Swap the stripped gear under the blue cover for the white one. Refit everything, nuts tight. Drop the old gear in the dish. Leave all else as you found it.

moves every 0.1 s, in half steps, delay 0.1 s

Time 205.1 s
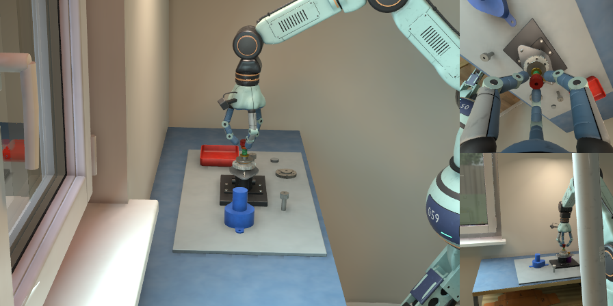C520 R514657708500600500447500585030t500477647i520511647m480511647e592558701

R500500500500390500500
R500500500500388500500
R500500500499388498500
R500500500499390498500
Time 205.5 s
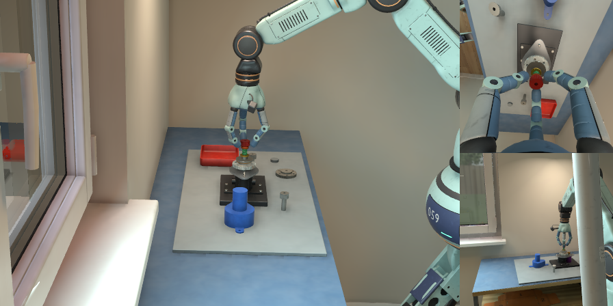C520 R514657708500600500404500529030t500477647i520511647m480511647e592558701

R500500500500388500500
R500500500500390500500
R500500500500388500500
R500500500500388500500
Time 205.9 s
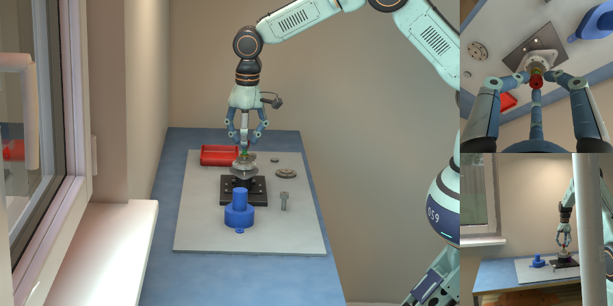C520 R514657708500600500420500440030t500477647i520511647m480511647e592558701

R500500500500388500500
R500500500500388500500
R500500500500388500500
R500500500502388499500
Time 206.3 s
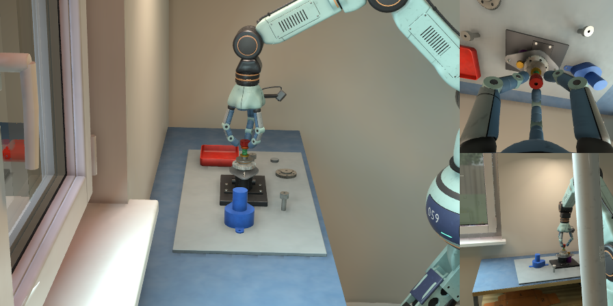C520 R514657708500600500490500401030t500477647i520511647m480511647e592558701

R500500500502388499500
R500500500500388500500
R500500500500388500500t500505500i495497500m504497500
R500500500500388500500
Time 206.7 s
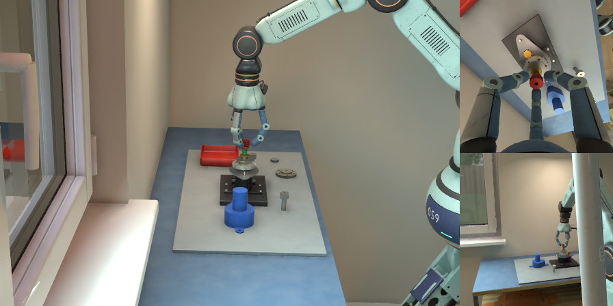C520 R514657708500600500559500419029t500478647i520511647m480511647e592558701

R500500500500396500500t500505500i495497500m504498500
R500500500500436500500t500505500i495497500m505498500
R500500500500486500500t500502499i497497498m503499499
R500500500500542500500t500505498i493494496m506496497
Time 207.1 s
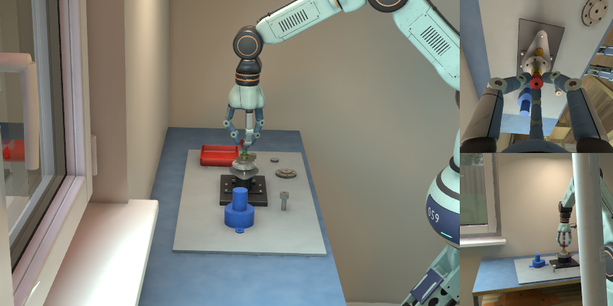C520 R514657708500600500594500465020t500482647i515510648m484509647e593558701

R500500500500588500500t500506497i492494495m508496496
R500500500500608500500t500506497i491495495m507495496
R500500500500612500500t500507497i490495495m508494496
R500500500500612500500t500508496i489494494m508493495
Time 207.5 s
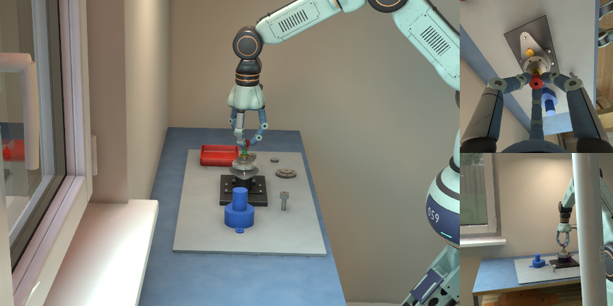C520 R514657708500600500546500411018t500483647i515508647m486509646e592558701

R500500500500610500500m509493495
R500500500500610500500
R500498500500610500500
R500498500500612500500m508493495
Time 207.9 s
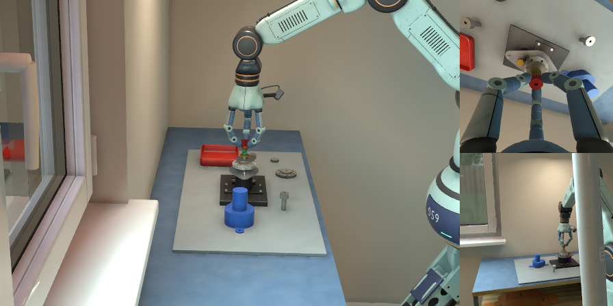C520 R514657708500600500467500406018t500483646i515508646m486509646e592558701

R500498500500614500500
R500498500501612502500
R500500500501612502500
R500498500500612500500
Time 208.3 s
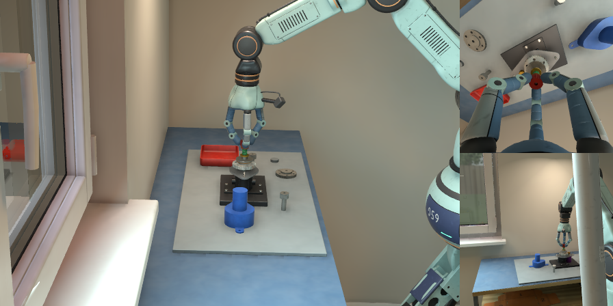C520 R514657708500600500412500453018t500483646i515508646m486509646e592558701

R500498500498612501500
R500498500500612500500
R502498499500612500500
R502500499500612500500
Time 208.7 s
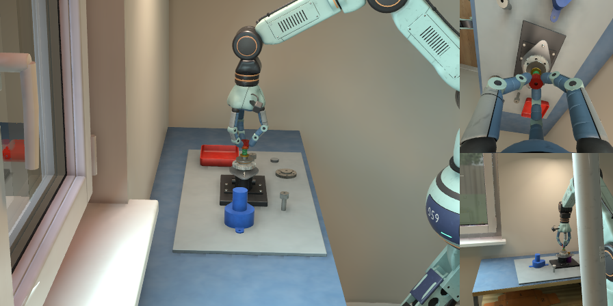C520 R514657708500600500406500533018t500483646i514508646m485508646e592558701

R502498499501610502500
R500498500501612502500
R500498500498612501500
R500498500498612501500
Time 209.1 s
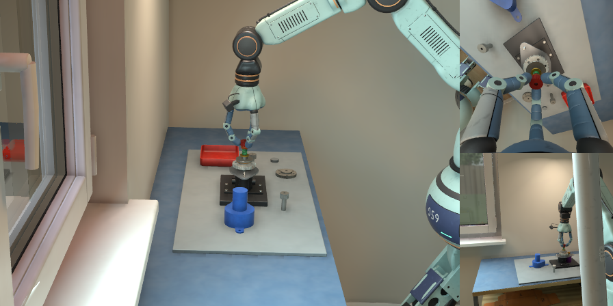C520 R514657708500600500461500592018t500483646i514509646m485509646e592558701

R502498499500612500500
R501498497500612500500i491493495m508492495
R499500498500612500500
R499498498501610502500
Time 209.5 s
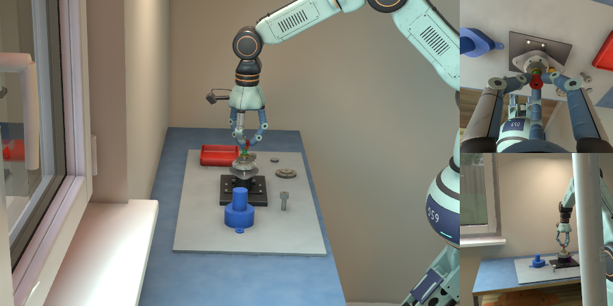C520 R514657708500600500542500591018t500483646i515509646m485509646e592558701

R499498498501612502500
R499498498500612500500
R499498498500604500500
R499498498500564500500
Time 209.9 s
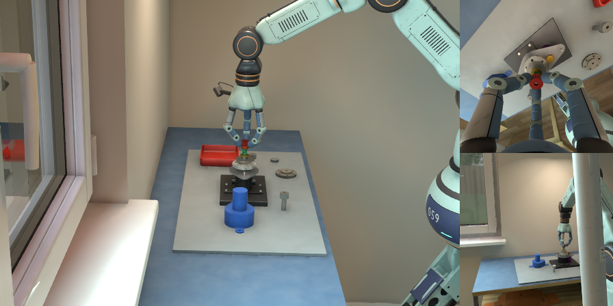C520 R514657708500600500595500531018t500483646i515509646m485508646e592558701

R499498498500522500500
R500498500500504500500
hold
Rt500506497i493495496m506494496
Rt500502499i497498499m502498499
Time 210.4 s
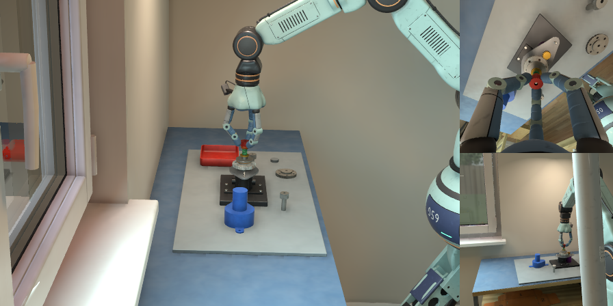C520 R514657708500600500599500512018t500483646i515508646m485508646e592558701

R499498498500492500500t500499500i501501500m499501500
R497500499500452500500t500497500i503502500m497502500
R500500500500410500500t500496500i503502500m496502500
R500500500500392500500t500497500
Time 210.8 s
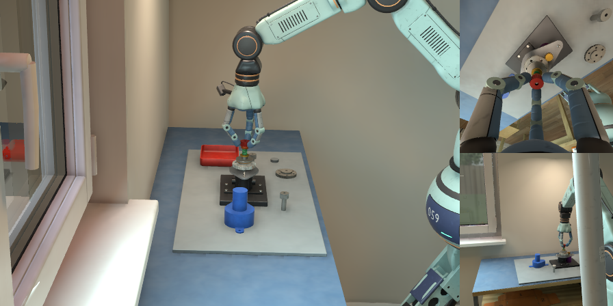C520 R514657708500600500590500544025t500480646i517511647m483510646e592558701

R500500500500388500500t500498500i502501500
R500500500500388500500
R500500500500390500500t500499500
R500500500500388500500i501500500m499500500
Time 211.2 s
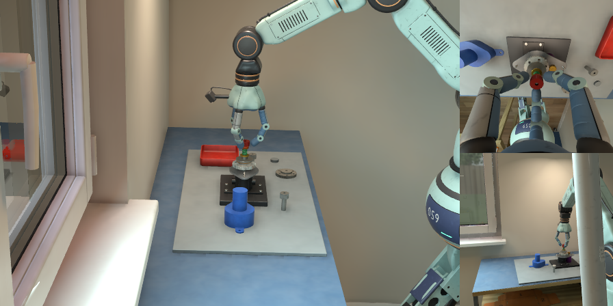C520 R514657708500600500538500593029t500478646i519512647m481511646e592558701

R500500500500388500500
R500500500499390498500
R500500500499388498500
R500500500500388500500
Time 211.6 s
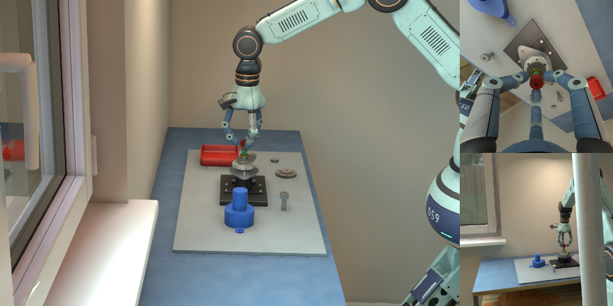C520 R514657708500600500448500585030t500477646i520511647m480511646e592558701

R500500500500390500500
R500500500500388500500
R500500500500388500500
R500500500500388500500
